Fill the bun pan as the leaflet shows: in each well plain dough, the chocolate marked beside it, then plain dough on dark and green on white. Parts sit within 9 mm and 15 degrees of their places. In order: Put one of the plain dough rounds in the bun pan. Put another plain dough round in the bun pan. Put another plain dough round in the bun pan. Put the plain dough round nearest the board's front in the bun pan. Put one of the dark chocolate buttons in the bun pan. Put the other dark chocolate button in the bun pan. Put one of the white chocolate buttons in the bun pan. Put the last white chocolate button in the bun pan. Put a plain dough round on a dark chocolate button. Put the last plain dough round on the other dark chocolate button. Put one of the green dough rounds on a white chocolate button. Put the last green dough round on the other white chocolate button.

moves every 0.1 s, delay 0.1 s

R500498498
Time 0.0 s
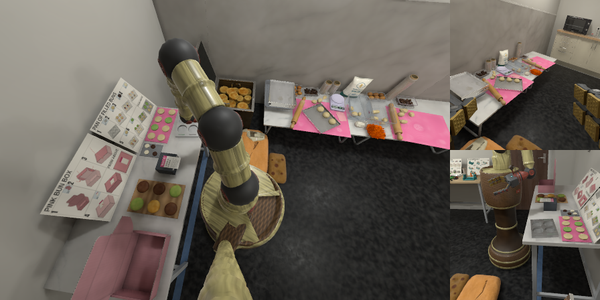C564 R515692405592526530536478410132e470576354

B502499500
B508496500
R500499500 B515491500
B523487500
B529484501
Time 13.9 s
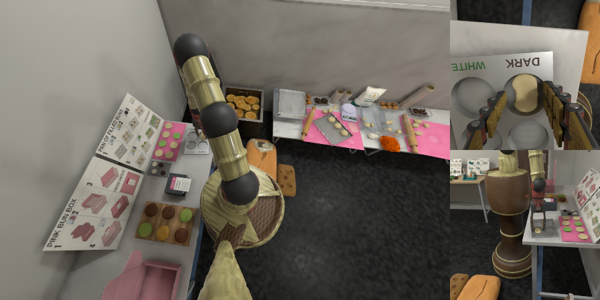C564 R462749402500600500600500497056e476581369

R488477493504499501500
R477479487506499501500
R470486485508499501500
R468494484508500501500
R468498484507500502500
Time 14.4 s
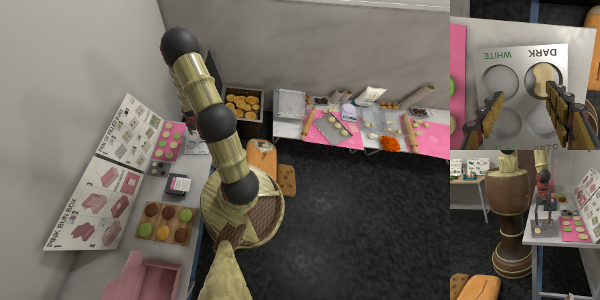C564 R452740397499599510600502499067e471573361

R468498484507500502500
R469498483507499502500
R467498482508499502500
R462500478508500502500
R457500476509500502500
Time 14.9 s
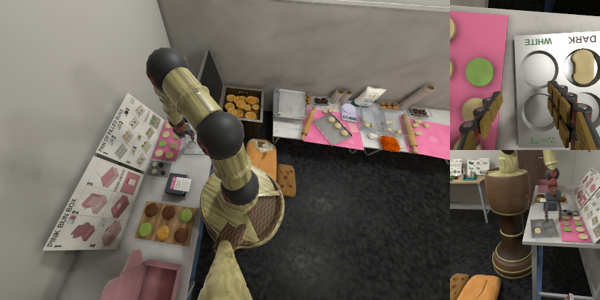C564 R434740390496597523600505500068e464576344

R457500477510499502500
R461499480509499502500e487515469
R470499484507499502500
R478499489505500502500
R490500494
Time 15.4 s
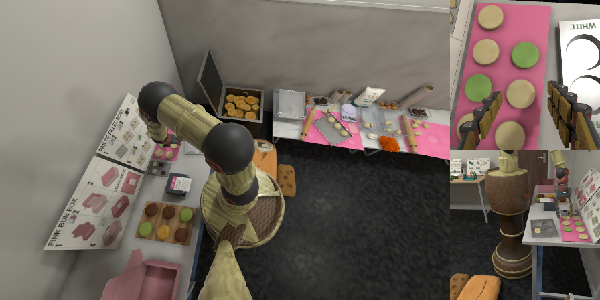C564 R414741380493592538600507502068e460585325

hold
R502498500
hold
hold
hold
R502499501
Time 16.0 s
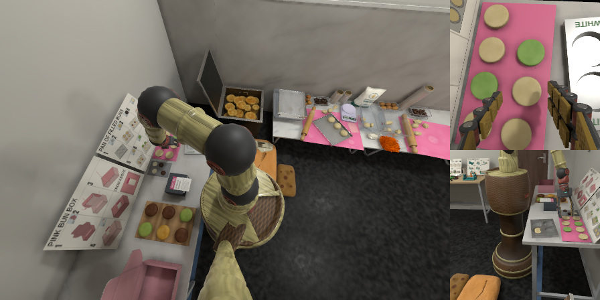C564 R412741379492592539600508502068e459586322

R502500501
hold
hold
hold
R501502502494500499500
R501506505489500497500
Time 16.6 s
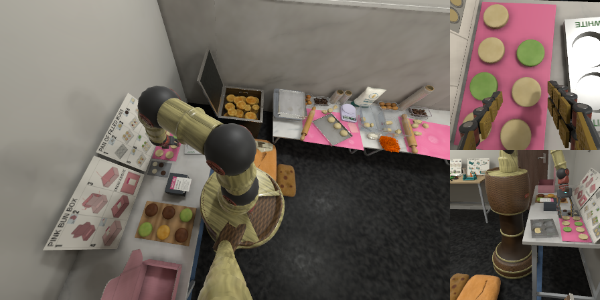C564 R413742380492592539600508502068e459586322

R500509507486500497500
R500509506486500497500
R501508505487500497500
R502509503486500497500e489510531
R502510502485500497500
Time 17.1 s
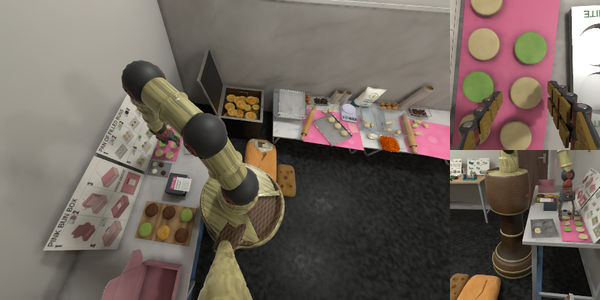C564 R412746382497598518600502500068e447582341

R500511501487499499500
R499512500492499500500
R500510499
R500504499
hold
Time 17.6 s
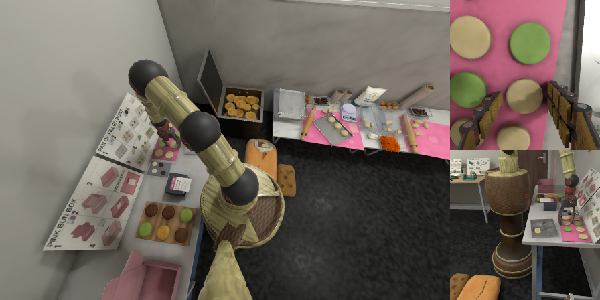C564 R412752383500600500600500501068e445588350

hold
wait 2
R500498500
R500498499
hold
hold
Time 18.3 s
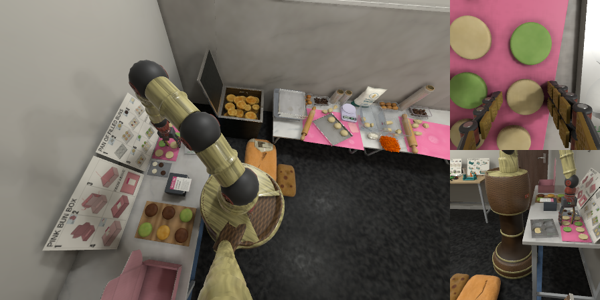C564 R412752383500600500600500501068e445589350

hold
R501498499500500500466
hold
hold
hold
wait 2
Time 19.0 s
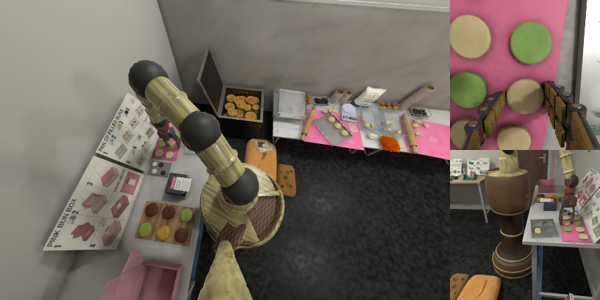C564 R412752383500600500600500501056e445588350

hold
hold
hold
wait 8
R501497499
R501490499
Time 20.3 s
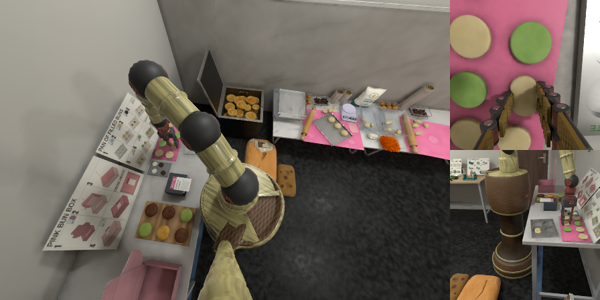C564 R412752383500600500600500501035e445588350

R503483499500500500497
R513478499500500500490
R525478499500500500490
R538484500500500500490
R548493500500500500504
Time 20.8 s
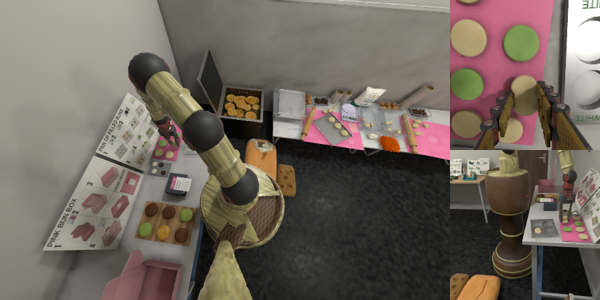C564 R417744383500600500600500501033e450581348

R552498499499500500506
R552498499
R551498499500500499500
R551499499
R547500499
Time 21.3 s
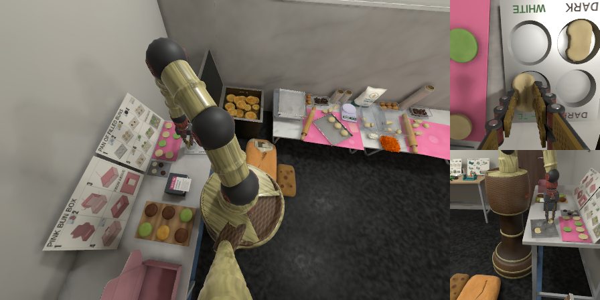C564 R443743383499600500600501501028e464575353

R542501498
R531505498
R519509499
R508510499
R502508498
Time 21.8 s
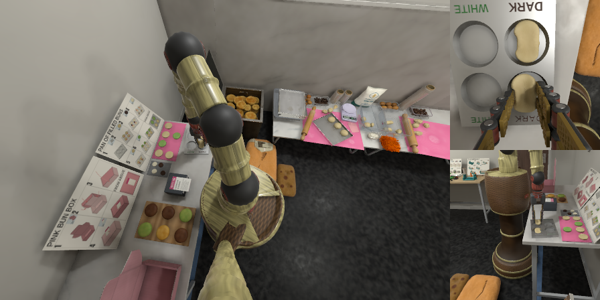C564 R461745383500600500600500501034e474575359

R500506499
R500504499
R501502499
hold
hold
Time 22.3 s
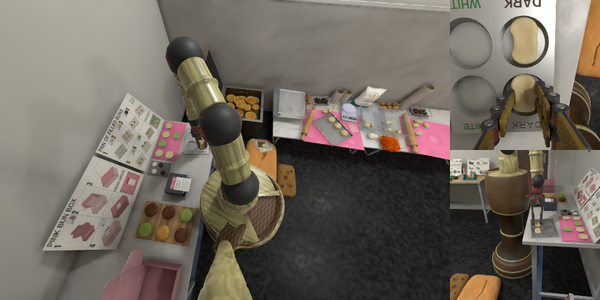C564 R462749382500600500600500501034e473578360

hold
hold
R500498499500500500522
hold
hold
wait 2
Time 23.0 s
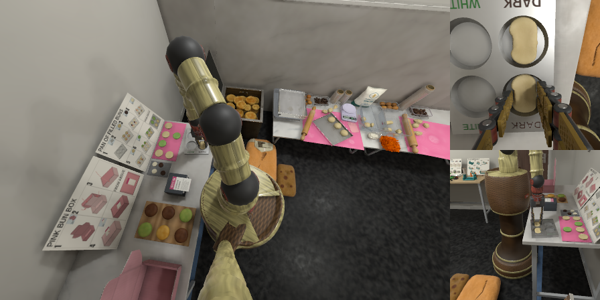C564 R462749382500600500600500501040e473578360

hold
hold
hold
hold
hold
R500490499501500500512
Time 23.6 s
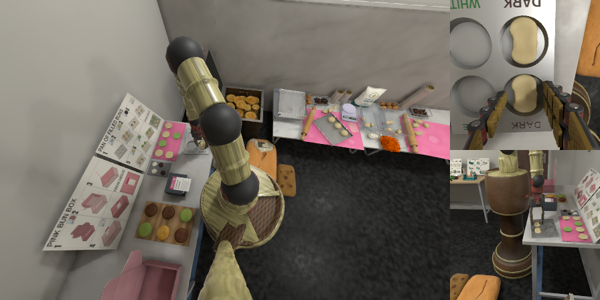C564 R462749382500600500600500501056e473578360

R498482500502500500500
R488477505504500501500
R478479510505500501500
R467486517506500501500
R459493522507500501500
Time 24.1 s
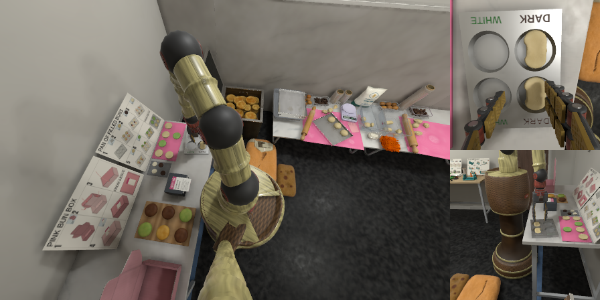C564 R455741386499600506600501501064e472572355

R456497524508500501500
R456498524509500501500
R456498523509500501500
R456498523509500501500
R456498523509500502500
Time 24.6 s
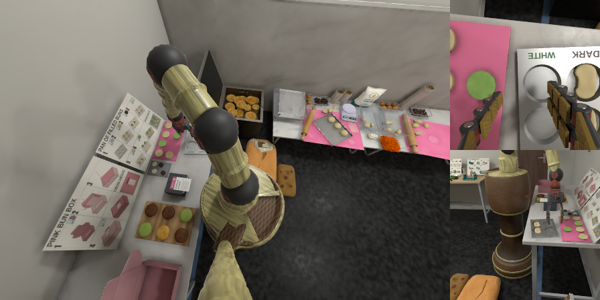C564 R432740399498598520600501501068e463577349

R456498523509500502500
R456498524509500502500
R457498524509500501500
R459498522508500501500
R462498520508500502500
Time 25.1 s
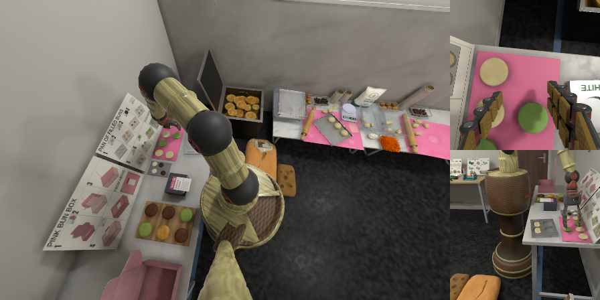C564 R409740412497594534600503501068e454588345

R469499516506500502500
R478499512505500501500
R489498507
hold
hold
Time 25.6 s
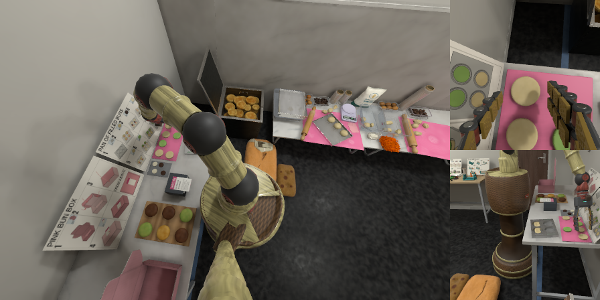C564 R397741419496591542600504501068e448595345

R501498499
R500499500499500500500
R500503503493500499500
R501508506486500498500
R501511508482500498500
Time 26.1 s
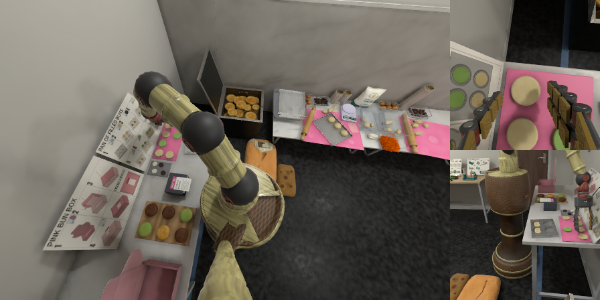C564 R397741421497593536600503501068e447595347

R500512507480500498500
R500511505480500499500
R499511503481499499500
R500511501487499500500
R500512499494500500500
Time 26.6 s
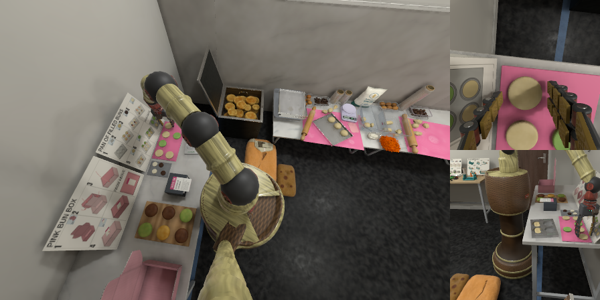C564 R396749423501600503600499501068e446606360

R501507498498500500500
R501502498
hold
hold
hold
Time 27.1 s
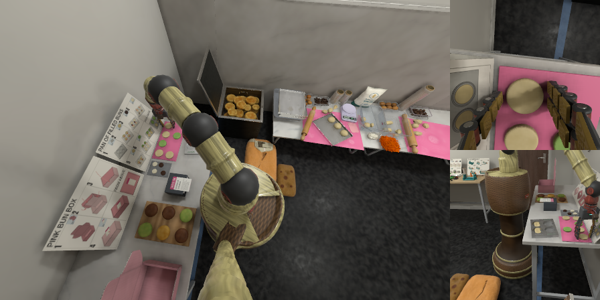C564 R397752423501600500600499501068e446612363

hold
R500498498
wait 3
R500498498500500500466
R500497498
hold
hold
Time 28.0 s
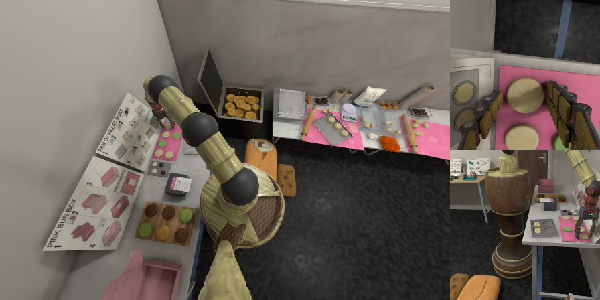C564 R396752423501600500600499501067e446612363

hold
hold
hold
hold
hold
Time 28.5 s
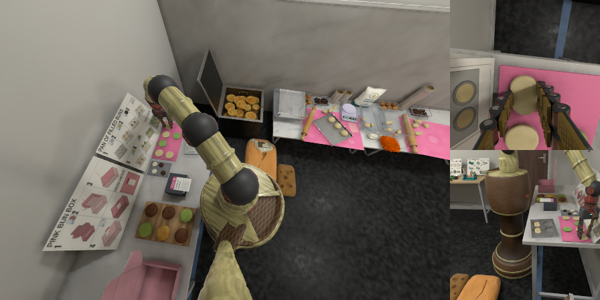C564 R396752423501600500600499501034e446612363

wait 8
R500497499
R501490499
R503483498
R512477494
R524478488
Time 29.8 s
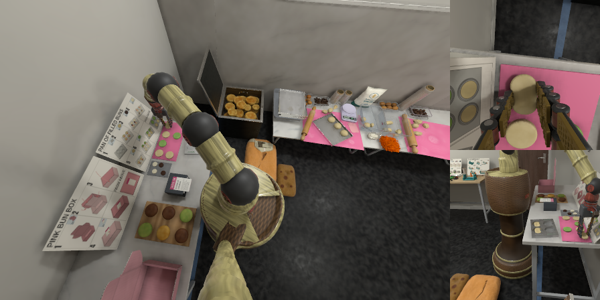C564 R397748423500600500600500501034e447609362

R536484483
R544491479
R547497478
R547498478
R547499477
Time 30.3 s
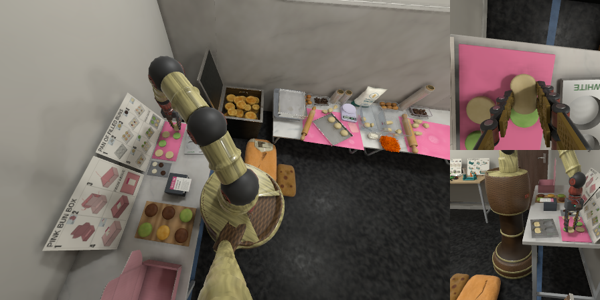C564 R418742414500600500600500501034e455592360

R547498477
R544499479
R539501481
R528505486
R517509491
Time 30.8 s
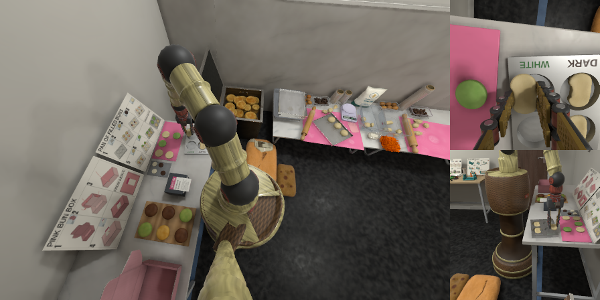C564 R440743403500600500600500501034e466583359

R508509496
R503508498
R500506499
R500504498
R500501498
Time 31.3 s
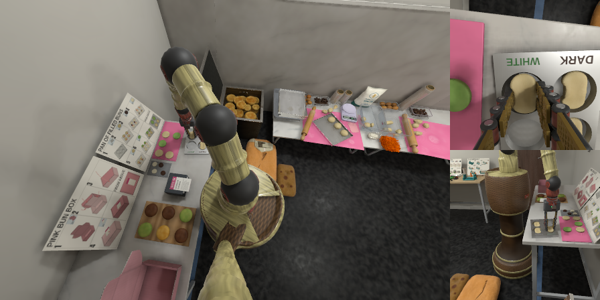C564 R443748402501600500600499501034e467586360

hold
hold
R501498499500500501522
hold
hold
R500498499
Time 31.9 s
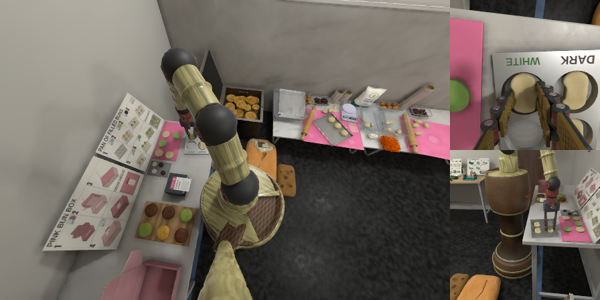C564 R443749402500600500600500501034e467586361

hold
hold
hold
hold
hold
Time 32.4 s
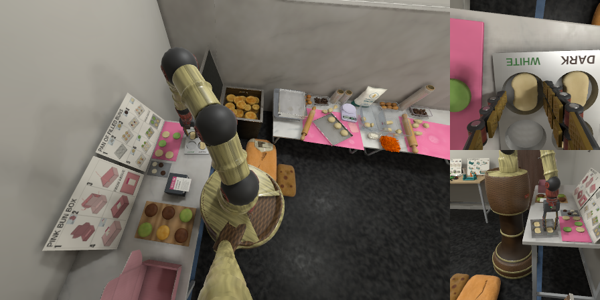C564 R443749402500600500600500501056e467586361

hold
R500491498501499500512
R498483496502498500500
R491477489504496501500
R484479478507494501500
R475486468509493501500
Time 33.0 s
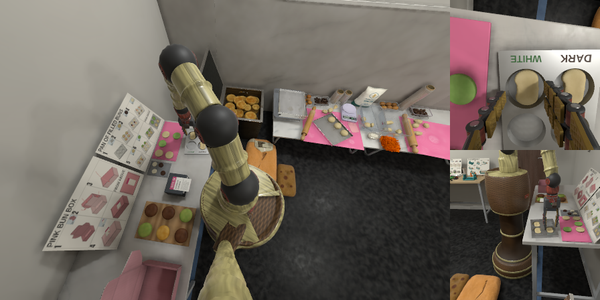C564 R441744400499600503600501504061e467581356

R469494462509492502500
R467498460510491502500
R468499460510490502500
R468498459510490503500
R469498459510491503500
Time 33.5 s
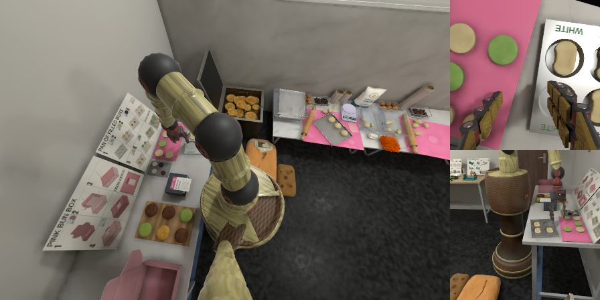C564 R426740382495598520598501520068e460577337

R471499460509492502500
R473500464508492502500
R478501472507493502500
R485501479505495502500e500510481
R493499489
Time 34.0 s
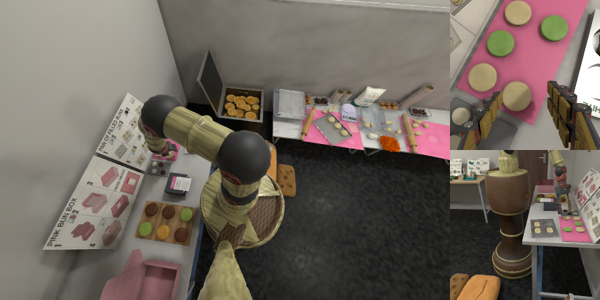C564 R410740364488593534594499535068e464586313

R499499497500499501500
R501499500
hold
hold
hold
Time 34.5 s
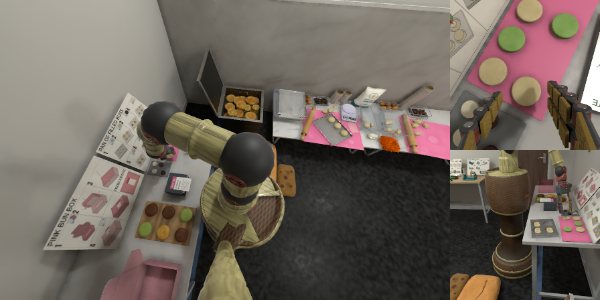C564 R408741360486592536593500537068e464587310

R502499501
R503499501
hold
hold
hold
R501502503495500498500
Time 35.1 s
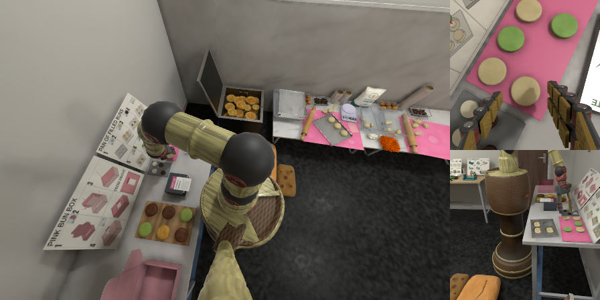C564 R408741361486592536593500537068e464587310

R500506505490500496500
R498508507488500495500
R498509505488500495500
R500508504489500495500e472498532
R502508504489500495500
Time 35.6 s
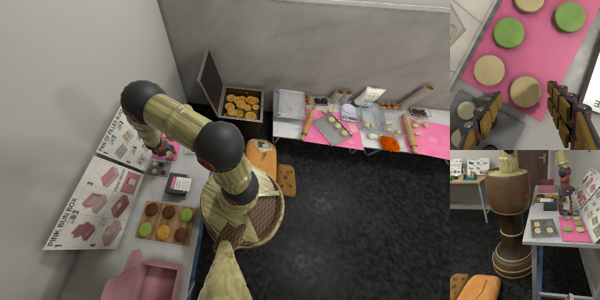C564 R407744363492597521593500537068e449581324

R501508503487500496500
R501511502486500495500
R499513502490500497500
R499511501
R501506499
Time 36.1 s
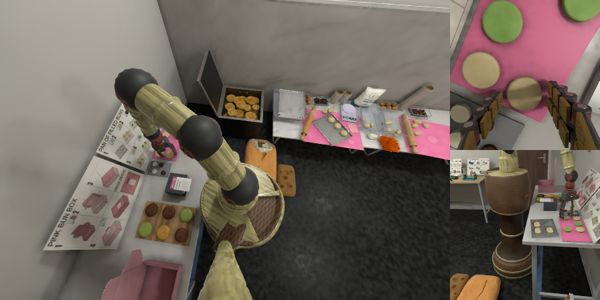C564 R407751364500600501593499537068e441586337

hold
hold
hold
hold
R501499500
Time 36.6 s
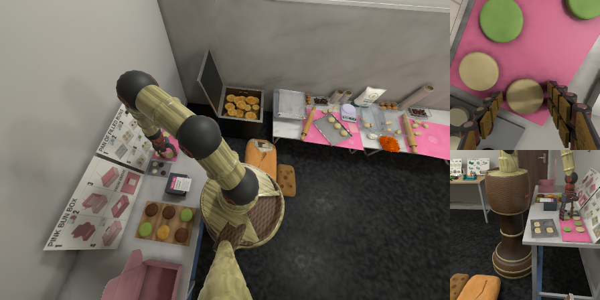C564 R407753364500600500593500537068e441587338

R501498500500500500466
hold
R501498500
hold
hold
hold
